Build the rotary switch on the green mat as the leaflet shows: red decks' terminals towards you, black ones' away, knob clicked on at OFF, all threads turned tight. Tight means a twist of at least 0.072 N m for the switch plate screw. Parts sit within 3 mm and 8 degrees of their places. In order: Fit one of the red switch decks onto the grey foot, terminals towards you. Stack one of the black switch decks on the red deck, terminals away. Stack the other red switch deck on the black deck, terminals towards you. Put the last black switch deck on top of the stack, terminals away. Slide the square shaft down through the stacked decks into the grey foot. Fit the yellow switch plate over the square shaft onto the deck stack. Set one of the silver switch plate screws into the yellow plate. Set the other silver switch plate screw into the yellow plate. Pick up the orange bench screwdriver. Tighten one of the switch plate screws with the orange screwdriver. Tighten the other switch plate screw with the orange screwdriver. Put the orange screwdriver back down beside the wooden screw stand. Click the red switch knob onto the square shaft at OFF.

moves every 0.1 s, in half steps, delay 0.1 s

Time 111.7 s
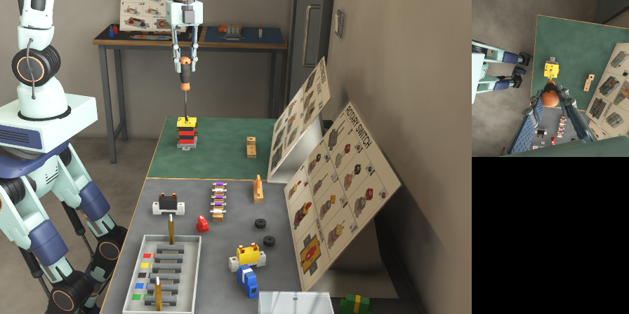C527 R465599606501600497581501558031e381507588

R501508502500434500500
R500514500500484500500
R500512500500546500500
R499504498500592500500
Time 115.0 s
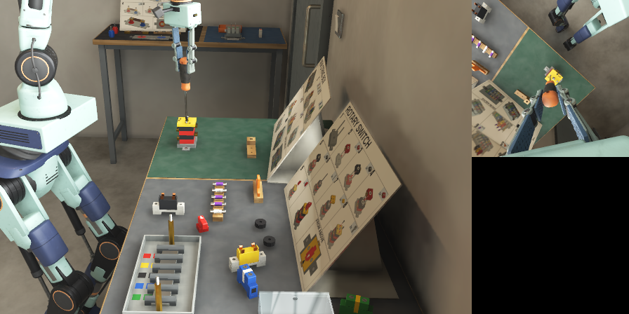C527 R464599607503600502409502541031e379507589

R497500499500388500500
R497500499500388500500
R500500500500388500500
R500500500500386500500
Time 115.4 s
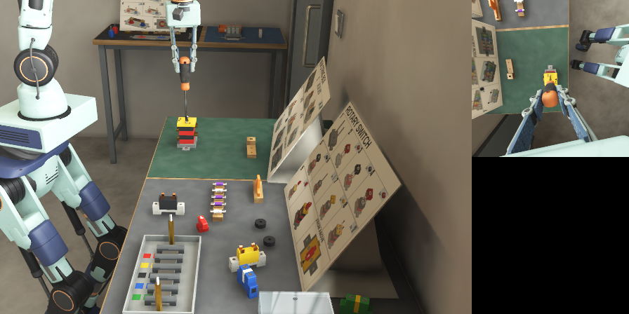C527 R464599607501600504405502469031e380507589

R499498498500386500500
R499498498500386500500
R499500498500386500500
R500500500500386500500
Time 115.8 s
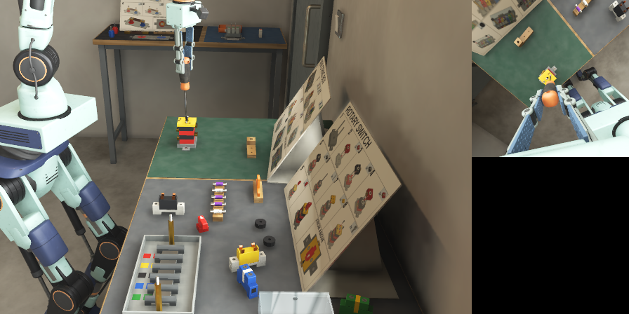C527 R464599607498600503471502404031e382507589

R500500500500386500500
R501500497500388500500
R501500497500386500500
R501500497500386500500
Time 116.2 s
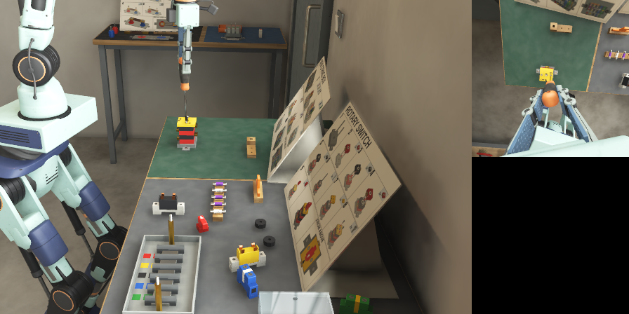C527 R464599606497600500553502415031e383508588

R500500500500386500500
R501500502500388500500
R500498500500386500500
R502498499500386500500
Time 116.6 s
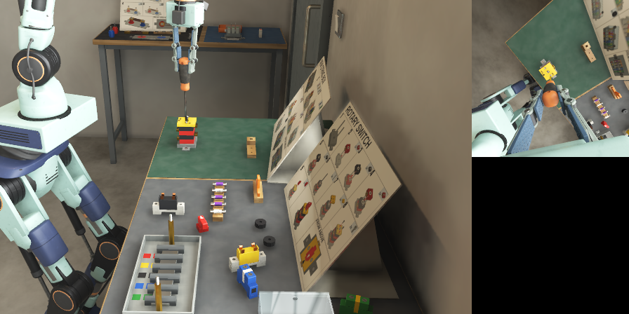C527 R464599607498600498599501485031e383508588

R502500499500386500500
R501500502500386500500
R501500502502394499500
R500508500502434499500
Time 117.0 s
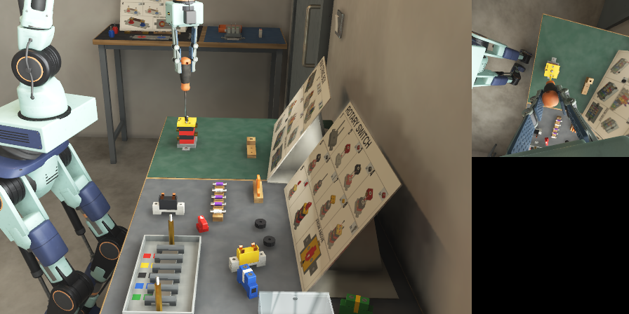C527 R464599606501600497583501556031e382507587

R500516500500486500500
R500512500500544500500
R499506498500592500500
R499504498500614500500e506502511
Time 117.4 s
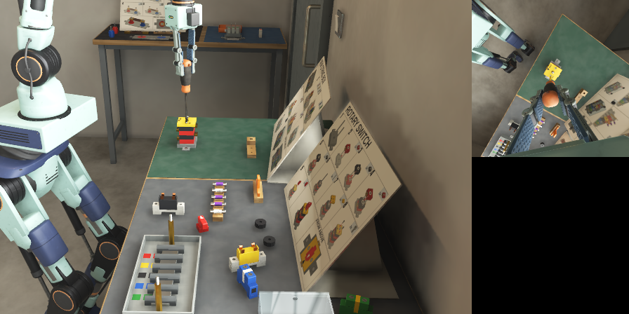C527 R465601607502600497573501568031e382507587

R500504500501618502500
R498504501498618501500
R498504501500618500500
R497504499500620500500
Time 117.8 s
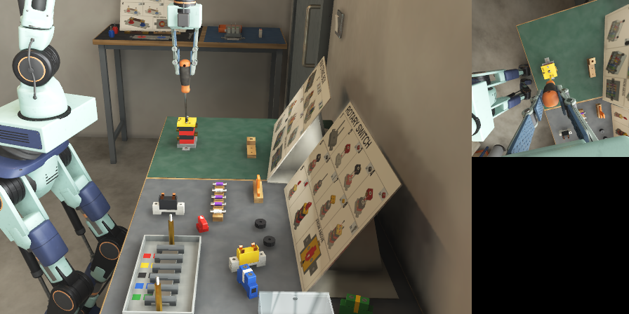C527 R464601606499600497599501489031e383508589

R498504501500618500500
R498504501500618500500
R498504501500620500500
R501504502501618502500
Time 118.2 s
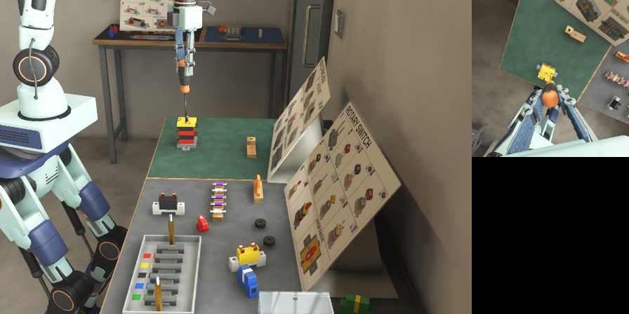C527 R464601606498600500554501416031e383508589

R501504502501618502500
R501504502500618500500
R499504503500618500500
R501504502500620500500
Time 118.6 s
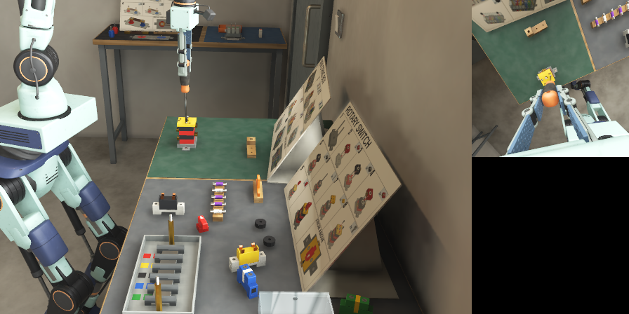C527 R464601607499600502461502408031e382508590

R500504500500620500500
R500504500500618500500
R502504499500618500500
R502504499500618500500
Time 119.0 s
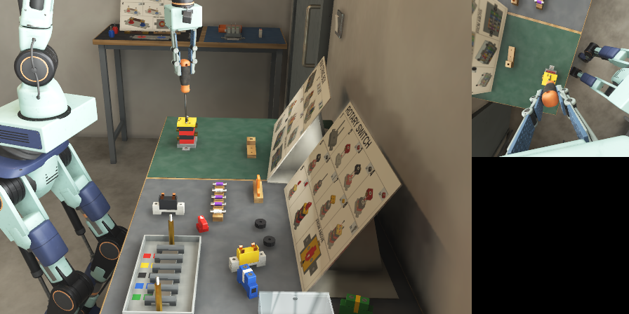C527 R464601607501600503404502472031e380507590

R502504499500618500500
R502504499500620500500
R502504499500610500500
R500504500500570500500
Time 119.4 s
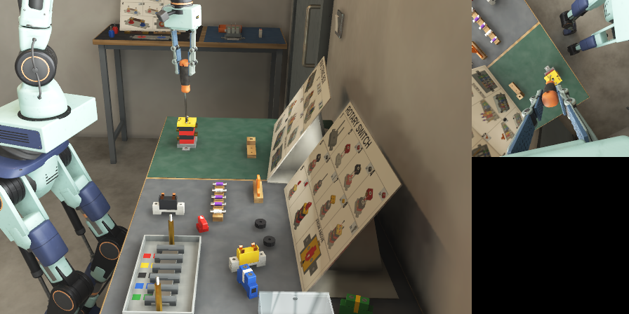C527 R464601607503600502411502546031e379507590

R500504500500528500500
hold
hold
R500496500
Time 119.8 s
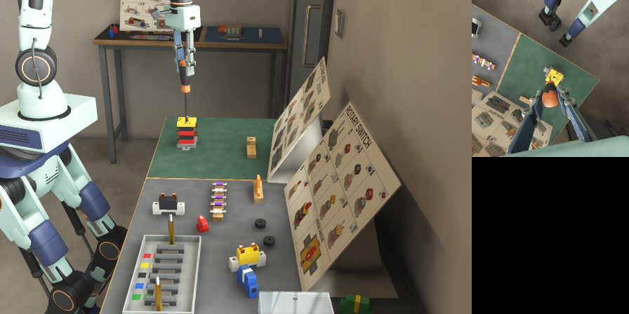C527 R464601607504600501430502572031e379507590

R500488500500492500500
R500486500500452500500
R500494500500410500500
R500500500500390500500
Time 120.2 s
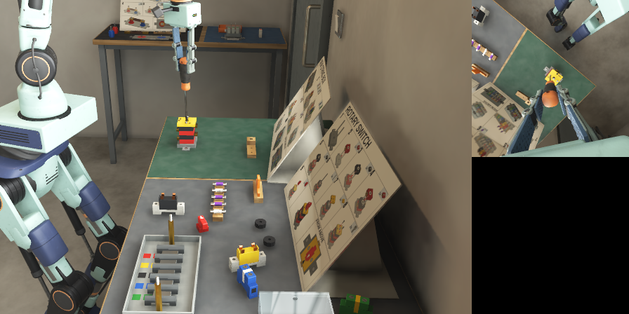C527 R464599607503600502410502543031e379507590

R498500501500388500500
R498498501500388500500
R497500499500388500500
R499500498500388500500
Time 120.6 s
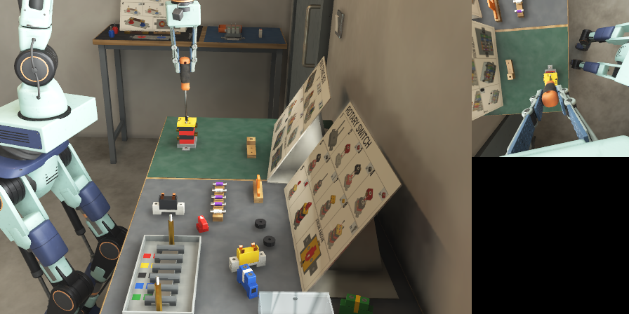C527 R464599607501600503408502461031e380507589

R499500498500386500500
R500498500500386500500
R500500500500386500500
R499500498500386500500
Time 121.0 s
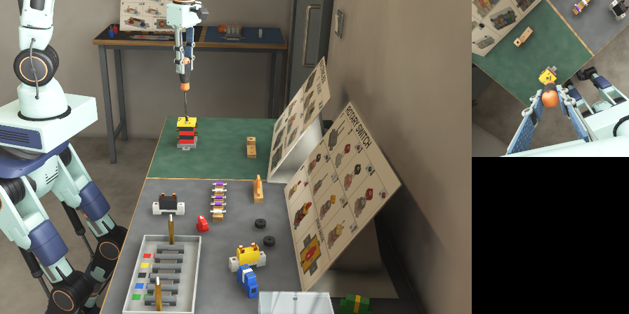C527 R464599607498600503469502405031e382507589

R499500498500386500500
R499500498500388500500
R500500500500388500500
R502500499500386500500
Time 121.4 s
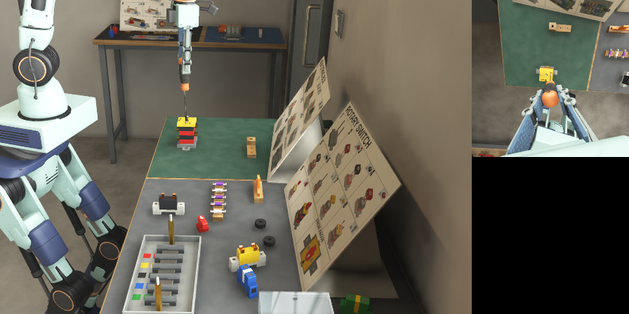C527 R464599607497600500542502409031e383508589

R502498499500384500500
R502498499500386500500
R500500500500388500500
R500500500500388500500
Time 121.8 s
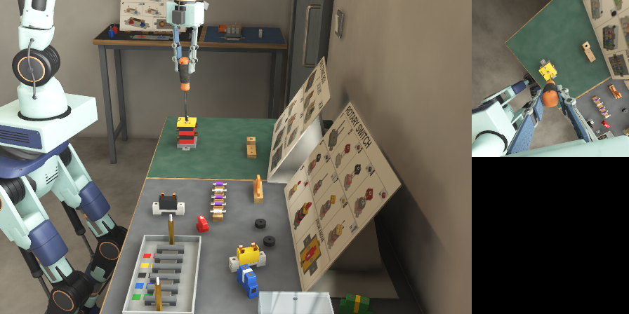C527 R464599606498600498596501473031e383508588

R502500499500388500500
R503500501500386500500
R500502500500394500500
R500508500500434500500
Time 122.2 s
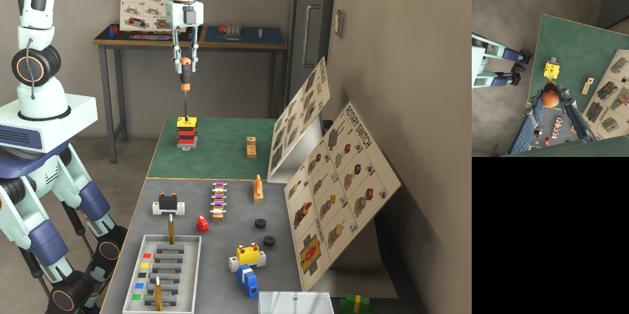C527 R465599607501600497578501562031e382507588

R500514500500484500500
R500512500500546500500
R497506499500594500500
R497504499500612500500
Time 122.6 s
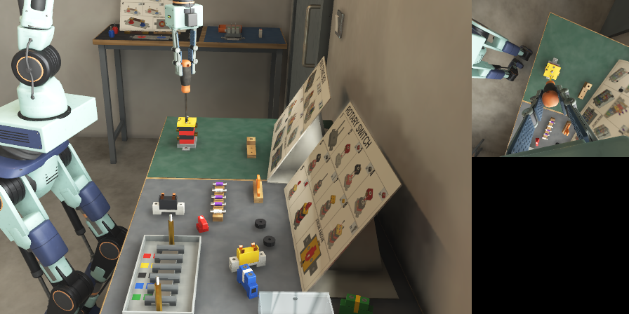C527 R464601606501600497586501550031e382507588

R500504500501618502500
R500504500501620502500
R498504501500620500500
R496504501500620500500
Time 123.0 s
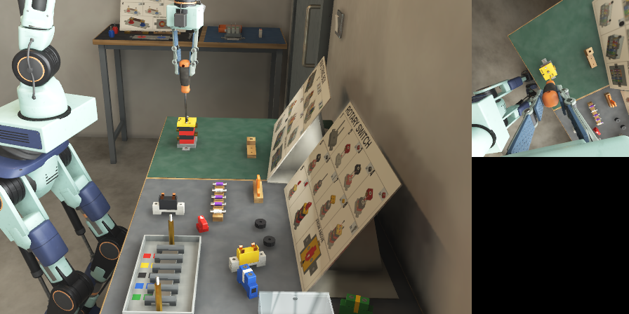C527 R464601606498600498590501456031e383508588

R498504501500620500500e501500510
R501504502500618500500
R499504503500618500500
R500504500500618500500
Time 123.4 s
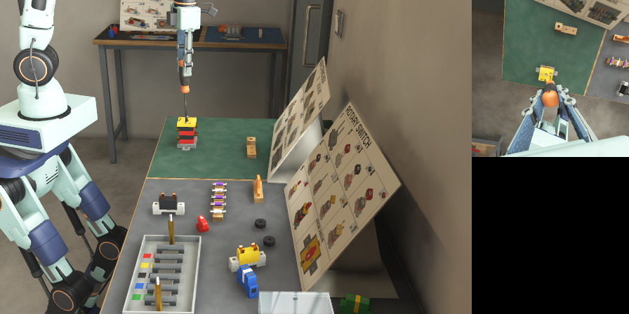C527 R464601607498600501524501403031e383508590

R500504500500620500500
R501504502500622500500
R501504502500618500500
R501504502500620500500
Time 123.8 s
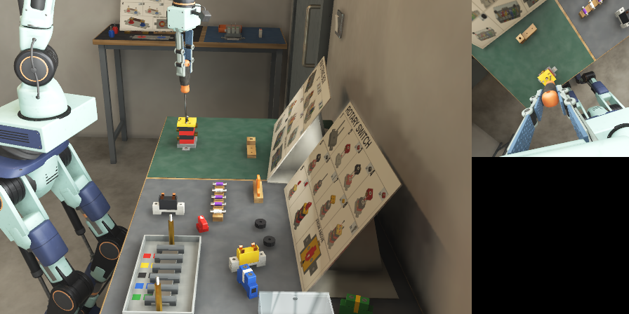C527 R464601607499600503450502414031e382507590

R501504502500620500500
R503504501500620500500
R502504499500622500500
R502504499500622500500
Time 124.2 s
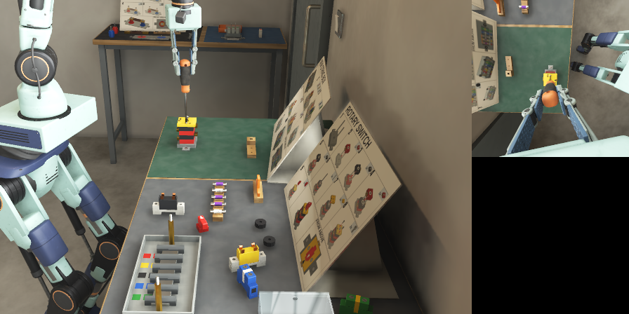C527 R464601607502600503400502494031e380507590

R500504500500622500500
R502504499500620500500
R502504499500614500500
R501504497500574500500
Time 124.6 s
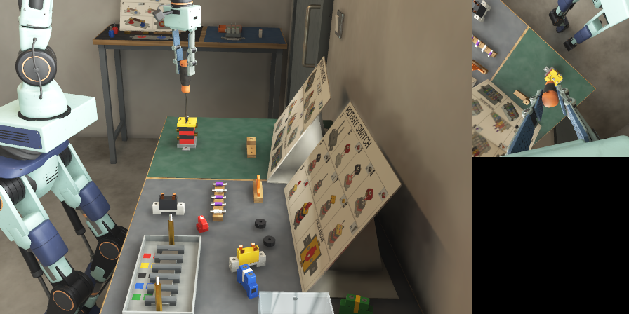C527 R464601607504600502423502564031e379507590

R499504498500530500500
hold
R500504500
R500502500
R500494500500504500500
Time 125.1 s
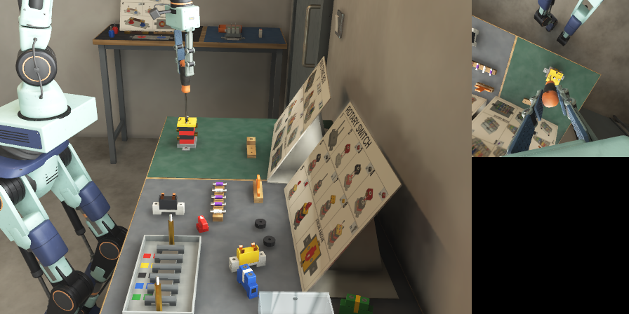C527 R464601607504600501438502578031e379507591

R500482500500496500500
R500476500500470500500
R497478499498440501500
R500486500499414503500
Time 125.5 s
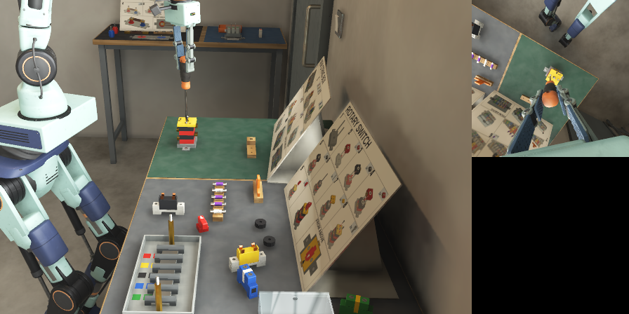C527 R464598607504600501422502562031e378507590

R500484500501398502500
R498484501500390500500
R499486503500388500500
R499490504499388498500
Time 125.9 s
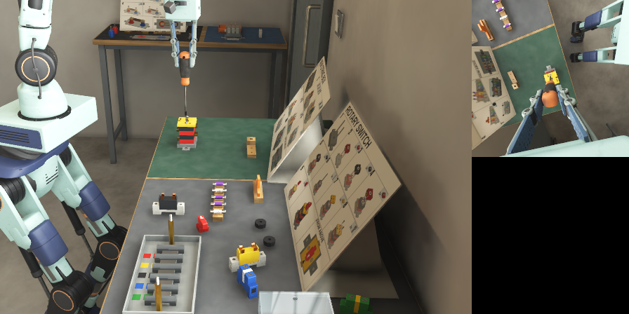C527 R464594607502600502401502486031e379507590

R499496504499388498500
R497496505499386498500
R497496505497386499500
R499498504497390499500
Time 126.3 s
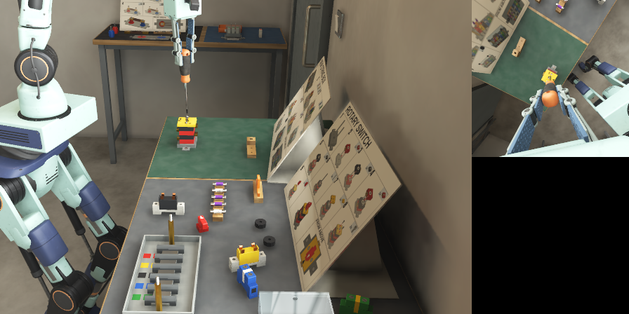C527 R464593608501600502445502417031e379507589

R500500506497390499500
R500500506497388499500
R498500507497386499500
R498500507497388499500
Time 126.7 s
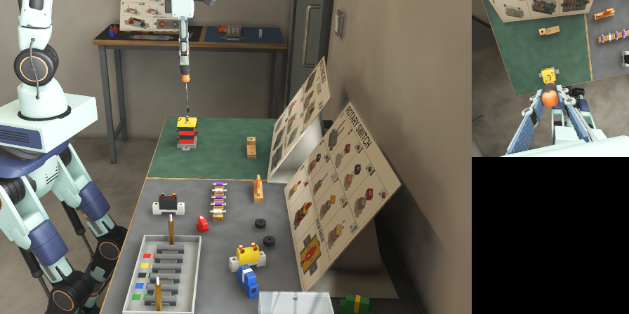C527 R464593609501600501515501401031e379507589

R500500506497388499500
R500500506498388501500
R498500507498388501500
R498500507498388501500
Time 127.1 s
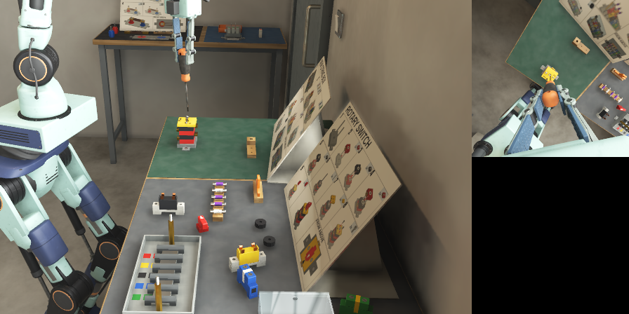C527 R463593611501600500590499456031e379507589

R500500506498390501500
R500500506496388501500
R498500507496388501500
R498500507498398501500
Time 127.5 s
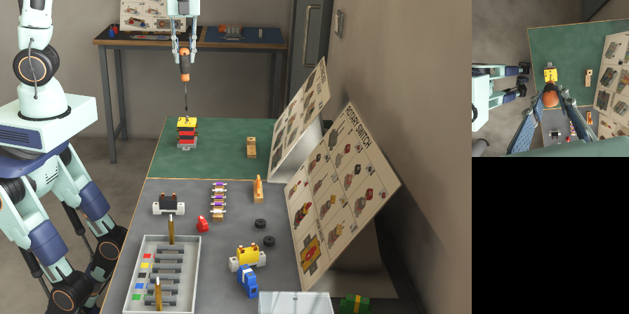C527 R463594612501600498596499527031e380507589

R499500504498412501500
R499500504498436501500
R501500502498460501500
R500500500500482500500
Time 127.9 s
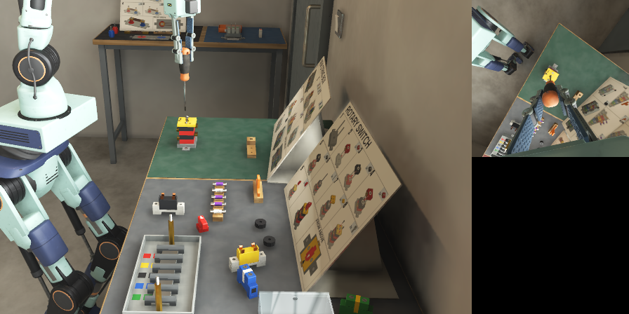C527 R463594614502600497565501576031e380507589

hold
hold
R501502504500490500500
R502504506501478502500
